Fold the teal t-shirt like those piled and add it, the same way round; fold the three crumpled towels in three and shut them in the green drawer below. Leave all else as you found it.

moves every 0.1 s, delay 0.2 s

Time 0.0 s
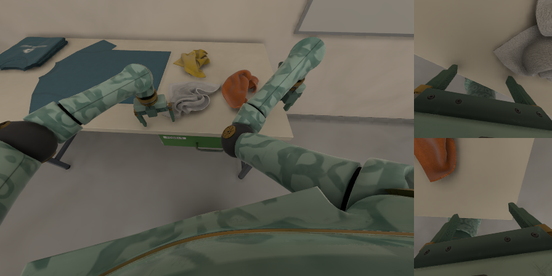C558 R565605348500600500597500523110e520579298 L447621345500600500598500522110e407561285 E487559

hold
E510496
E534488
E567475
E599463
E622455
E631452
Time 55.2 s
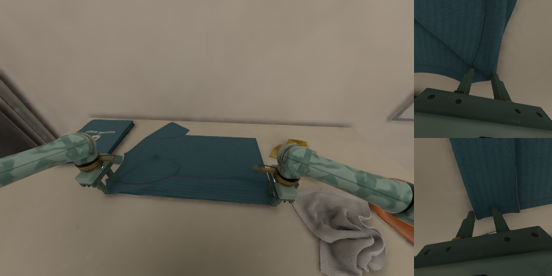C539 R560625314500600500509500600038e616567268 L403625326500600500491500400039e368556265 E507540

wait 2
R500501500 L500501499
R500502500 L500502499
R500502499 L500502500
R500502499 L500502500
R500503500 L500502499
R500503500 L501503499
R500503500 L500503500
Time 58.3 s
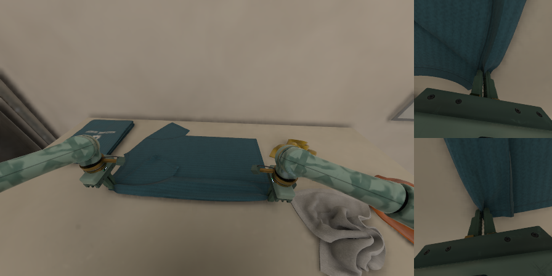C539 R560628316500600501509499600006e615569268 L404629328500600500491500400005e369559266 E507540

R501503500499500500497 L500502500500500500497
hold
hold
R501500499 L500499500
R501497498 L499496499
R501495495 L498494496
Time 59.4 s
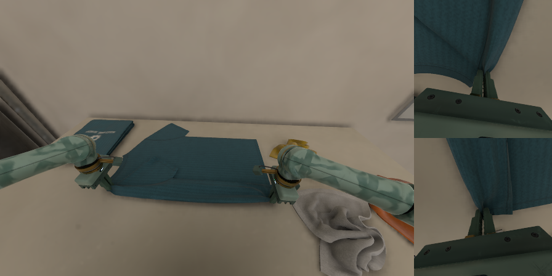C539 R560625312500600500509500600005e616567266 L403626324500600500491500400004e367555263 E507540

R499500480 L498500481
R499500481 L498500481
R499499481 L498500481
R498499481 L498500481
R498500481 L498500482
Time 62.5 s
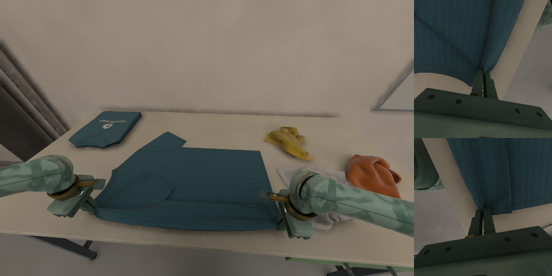C539 R559625291500600500509500600005e623566258 L401626304500600500491500400004e362541251 E507540

hold
R499501500 L501501500
R499502500 L501503500
R498503500 L501504499
R498503500 L502504499
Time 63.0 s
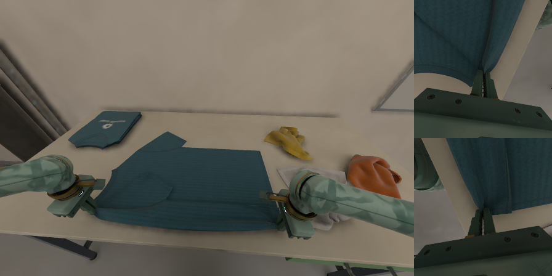C539 R558625291500600500509500600005e623567258 L401626304500600500491500400004e362541251 E507540

hold
hold
hold
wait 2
R500500497500500500540 L500500497500500500540
R500500494 L499500494500500500540
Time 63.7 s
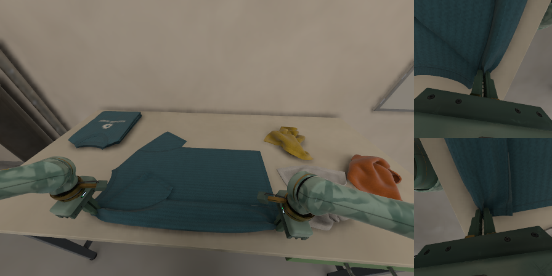C539 R558627291500600500509500600005e622567258 L402628303500600500491500400004e362542251 E507540

R500500492 L499499493500500500527
R499499492 L500499493
R499499493 L500499493
R499499494 L499499493
R500499496
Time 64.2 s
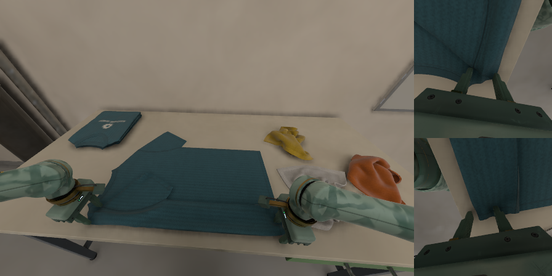C539 R557626288500600500509500600045e623567257 L401627300500600500491500400046e362540250 E507540

R500500498 L500500498
hold
hold
R500496500 L500497500
R500493500 L500493500
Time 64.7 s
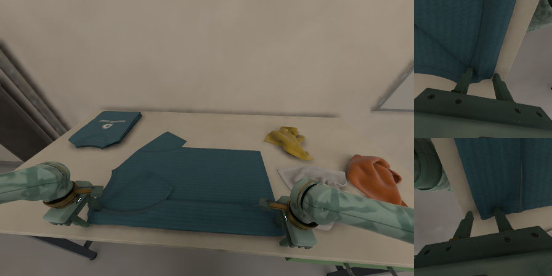C539 R557627287500600500509500600045e623567257 L401627299500600500491500400046e362538249 E507540

R500490499 L500490500
R500487499 L500487500
R500485500 L500485499
R501484500 L500483499
R500484500 L500483500
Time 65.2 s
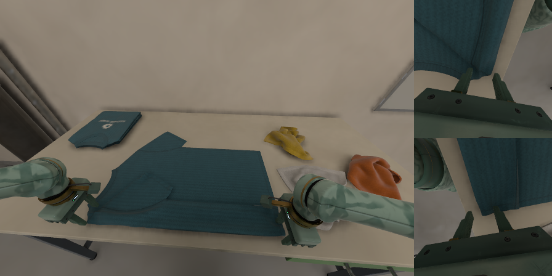C539 R557622287500600500509500600045e623565257 L401623299500600500491500400046e361536248 E507540

R500485501 L500485501
R500487503 L503487505
R501490506 L505489509
R501492510 L508490516
R501492515 L510491523
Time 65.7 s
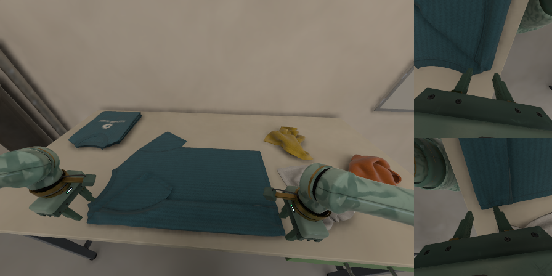C539 R557614287500600500509500600045e624560259 L401615300500600500491500400046e361533246 E507540

R502492519 L513492529
R502493522 L516493532
R502494524 L518493535
R502495525 L518494537
R502496525 L518495538
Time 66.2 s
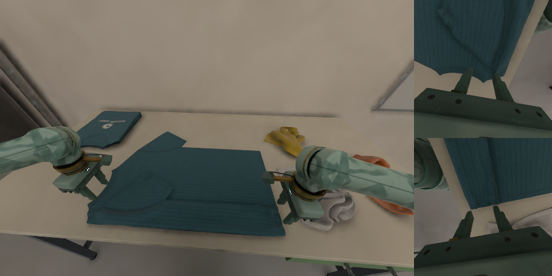C539 R558610297500600500509500600045e623558263 L409610315500600499491499400046e363547257 E507540

R502497526 L518496537
R502498525 L518497534
R502498523501499500500 L517498531501500500500
R502499522 L516499529
R502500521 L515500528
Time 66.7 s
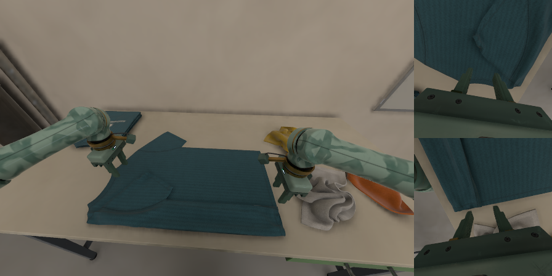C539 R560608311500600499509501600045e619557269 L419608335500600499491499400046e375561276 E507540

R501500521 L515500527
R501500521 L516500526
R502501521 L516501526
R502501522 L516501526
R502501522 L516501525
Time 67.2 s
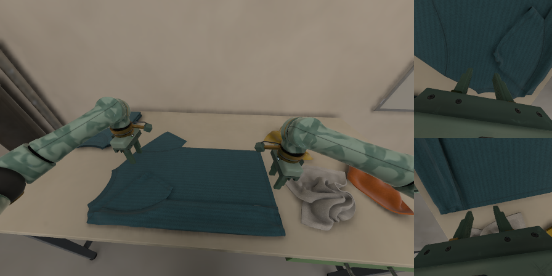C539 R560608322500600500508500600045e614557274 L426608348500600499491499400046e387565289 E507540

R501501521 L516502524
R501502519 L514502522
R501502517e490506507 L513502519
R501502515 L511502516
R501502512 L509503513
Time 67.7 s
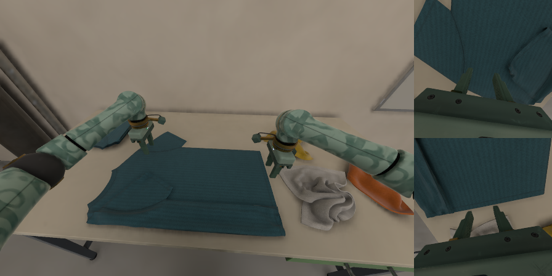C539 R561609334500600500508500600045e608558279 L435609362500600499491499400046e401566300 E507540

R501502509 L506501510
R501501506 L505500507
R500500503
hold
hold
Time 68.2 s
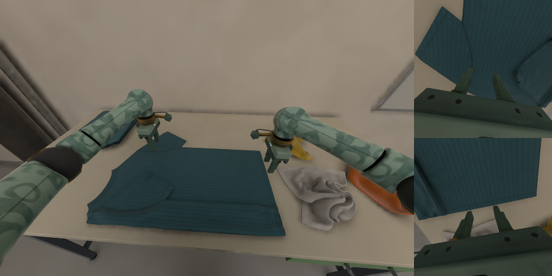C539 R562610340500600500508500600045e604560281 L440610369500600500491500400046e409565304 E507540

hold
L500500500
hold
B502501499
B505502498
R500500500 B508502496
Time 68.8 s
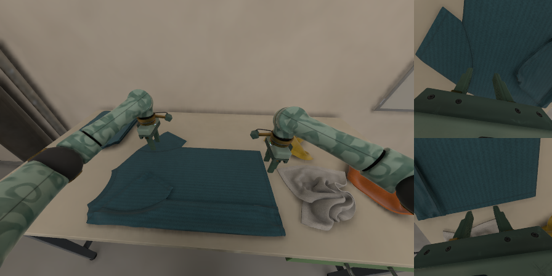C539 R562610340500600500508500600045e604560281 L440610369500600500491500400046e409565304 E507540

B511503495
B513505493
B516506492
B518506491
B520506490
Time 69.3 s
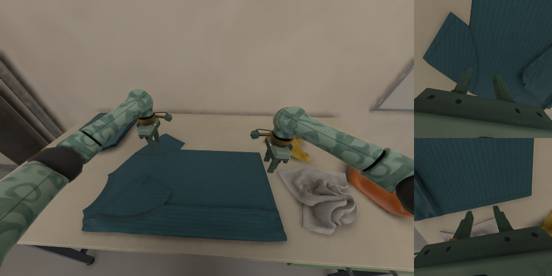C539 R562610340500600500508500600045e604560282 L440610369500600500491500400046e409565305 E507540

B521507489
B522508489
B522508490
B521507490
B520506490
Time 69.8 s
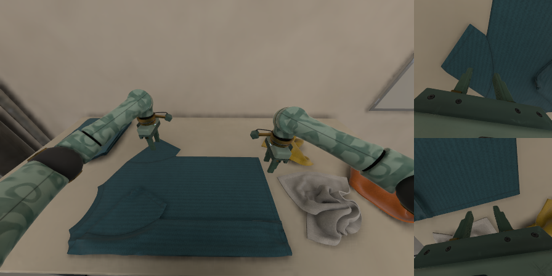C539 R562610340500600500508500600045e604560281 L440610369500600500491500400046e409565304 E507540

B519506490
B517506491
B515505493
B512504494
B509503495
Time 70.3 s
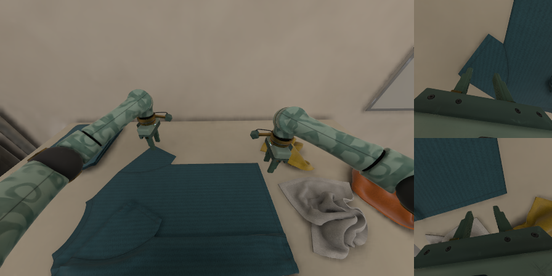C539 R562610340500600500508500600045e604560281 L440610369500600500491500400046e409565304 E507540

B506502497
B503501499
hold
hold
R496501504500499500492 L493501502500499500492
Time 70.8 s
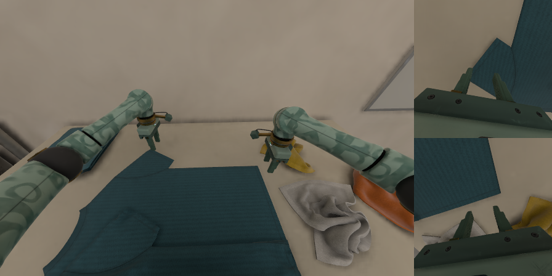C539 R562610340500600500508500600045e604560281 L440610369500600500491500400046e409565304 E507540

R491503510500498500500 L484503507500497500500
R486507514500496500500 L478507510500496500500
R485510515500495500500 L476510510500495500500
R488513513501495500500 L480513509501495500500
R492515511501495500500 L486515508501495500500
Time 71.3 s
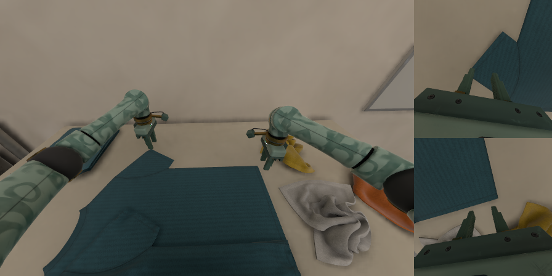C539 R559611343500600500506500600037e599561284 L436611371500600500494500400038e409565304 E507540

R496518507 L493519506
R498521504 L497521504500498500500
R500519502 L499520503
R500515500 L500516502
R500508499 L500509500
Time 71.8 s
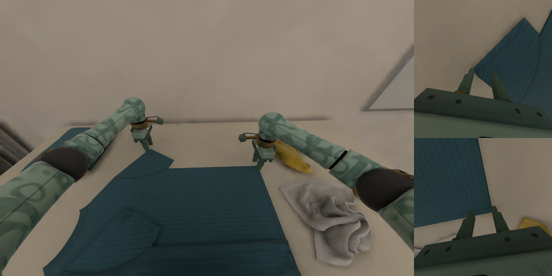C539 R555621349500600500498500600037e592566287 L428622376500600500502500400038e413567305 E507540

hold
R500500499
hold
hold
hold
hold
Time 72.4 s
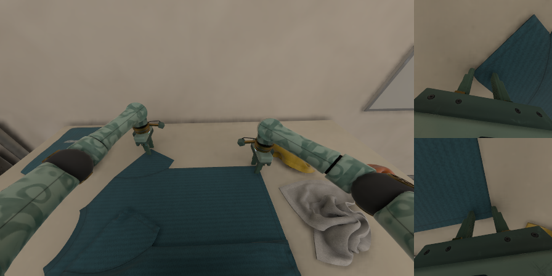C539 R555626349500600500498500600037e591568287 L428626376500600500503500400038e414568305 E507540

R500498499
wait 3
R500500500
R500502500 L500501499
R500503499 L500502499
R500503499 L500503500
